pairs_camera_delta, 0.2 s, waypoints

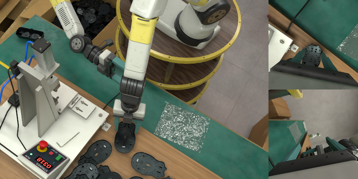R -14 -36 1137, 78 57 -25, 7 -49 -87, 105. L -29 148 1135, -9 63 77, 99 15 0, 66. Camera 1121, 8 -49 -87

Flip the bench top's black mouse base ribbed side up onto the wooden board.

R: position x=+0 y=+0 z=+0 rotation rx=+0.1 ry=+0.0 rz=+0.0 | L: position x=+0 y=+1 z=+6 rotation rx=+0.1 ry=+0.0 rz=+0.1 grip=-6
